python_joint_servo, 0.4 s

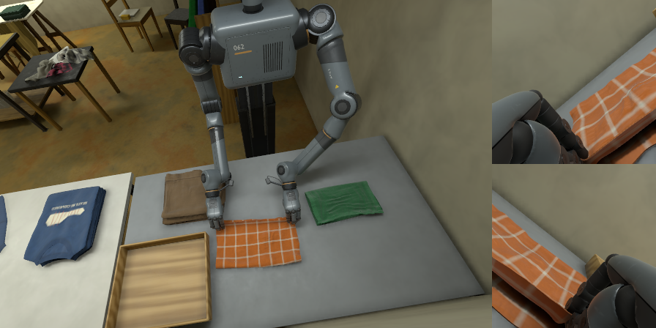R joints -14 0 -2 76 -37 -2 38, 509 -276 25, 41 -2 -91, 91 -5 41, 0, tips 14 46 122, 24 52 125, 6 54 127, -13 48 121. L joints 50 22 -118 67 -22 -62 141, 543 28 28, 43 -1 -90, -90 6 -43, 0, tips 13 -45 123, 24 -49 125, 6 -55 126, -13 -48 121. Torso joints 852. Base. Camera 873 -119 999, -57 0 -82, 16 98 -10
right.servo_j([-0.241, 0.003, -0.036, 1.327, -0.652, -0.030, 0.664])
right.gripper.move(0.000)
right.move_thumb(0.014, 0.046, 0.122)
right.move_index(0.024, 0.052, 0.125)
right.move_middle(0.006, 0.054, 0.127)
right.move_ring(-0.013, 0.048, 0.121)
left.servo_j([0.880, 0.381, -2.062, 1.165, -0.383, -1.076, 2.452])
left.gripper.move(0.000)
left.move_thumb(0.013, -0.045, 0.123)
left.move_index(0.024, -0.049, 0.125)
left.move_middle(0.006, -0.055, 0.126)
left.move_ring(-0.013, -0.048, 0.121)
torso.move(0.852)
base.move(0.000, 0.000, 0.000)

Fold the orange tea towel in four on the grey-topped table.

right.servo_j([-0.253, 0.008, -0.043, 1.343, -0.650, -0.034, 0.668])
right.gripper.move(0.018)
right.move_thumb(0.017, 0.025, 0.123)
right.move_index(0.026, 0.068, 0.124)
right.move_middle(0.006, 0.068, 0.124)
right.move_ring(-0.015, 0.070, 0.121)
left.servo_j([0.879, 0.389, -2.060, 1.184, -0.385, -1.088, 2.446])
left.gripper.move(0.016)
left.move_thumb(0.017, -0.026, 0.124)
left.move_index(0.026, -0.068, 0.125)
left.move_middle(0.006, -0.065, 0.123)
left.move_ring(-0.015, -0.069, 0.121)
